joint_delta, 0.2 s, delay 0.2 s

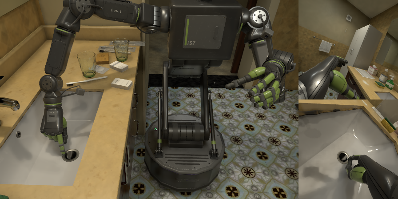R joints -54 129 -16 81 -142 -20 -95, 429 -554 679, -13 -2 -99, 99 10 -14, 0, tips 32 78 95, 29 110 122, 5 40 64, -10 37 59, -22 37 54. L joints 36 14 -18 117 36 -54 61, 545 20 1005, 32 -89 -31, -90 -18 -41, 96, tips 15 12 123, 21 -106 124, 4 -106 125, -13 -107 122, -28 -104 102. Torso joints 265. Camera 1041 -205 1339, -80 -2 -60, -3 100 1

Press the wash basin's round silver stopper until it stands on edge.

R513497519549506551484500t500500500i500500500m500500500r500500500l500500501 L499501501500501501500500
